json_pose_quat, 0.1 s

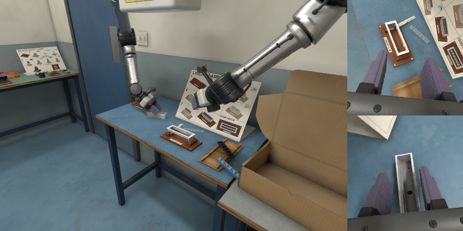R -115 -150 47, -28 73 -62, 93 36 -1, 41. L 71 268 253, -41 -71 -57, -87 50 0, 50. Base. Camera 668 634 526, -69 -58 -42, -64 77 -1
{"right": {"position": [-0.115, -0.150, 0.047], "rotation": [0.359, -0.511, -0.742, -0.243], "gripper": 0.041}, "left": {"position": [0.071, 0.268, 0.253], "rotation": [0.402, 0.445, -0.766, 0.233], "gripper": 0.050}, "base": [0.000, 0.000, 0.000]}

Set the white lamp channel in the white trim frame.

{"right": {"rotation": [0.359, -0.512, -0.742, -0.243], "gripper": 0.022}}
